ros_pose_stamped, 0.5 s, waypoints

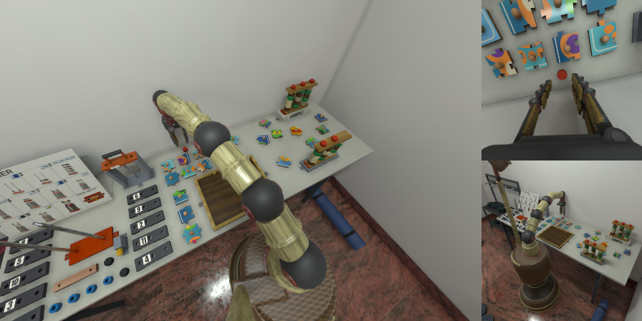R 726 430 93, -1 0 -100, -13 99 0, 46. Base. Head -9 56. Camera 50 185 822, 55 -9 -83, -16 -99 1
pose: {position: {x: 0.7256, y: 0.4296, z: 0.0930}, orientation: {x: 0.064, y: -0.998, z: 0.001, w: 0.004}}
gripper: {position: 0.0457}
base: {forward: 0.0000, left: 0.0000, turn_left: 0.000}
head: {pan: -0.159, tilt: 0.977}

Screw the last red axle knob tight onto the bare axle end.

pose: {position: {x: 0.7254, y: 0.4290, z: 0.0358}, orientation: {x: 0.069, y: -0.998, z: 0.002, w: 0.006}}
base: {forward: 0.0000, left: -0.0001, turn_left: 0.000}
